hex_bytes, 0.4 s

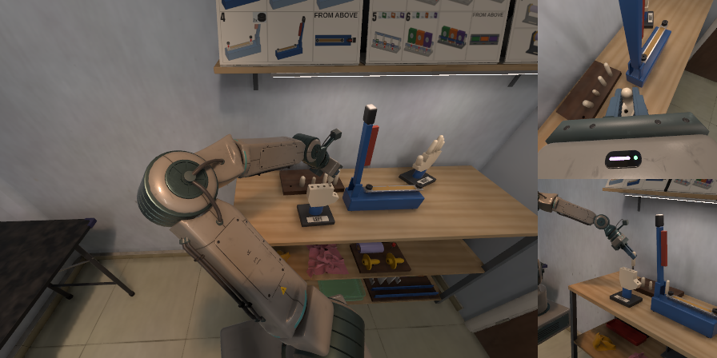R 230 450 564, 59 68 43, 58 0 -81, 17. Base. Camera 704, 0 66 75, 100 0 0

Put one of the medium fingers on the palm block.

7AB8068867EC800813FDB800800800
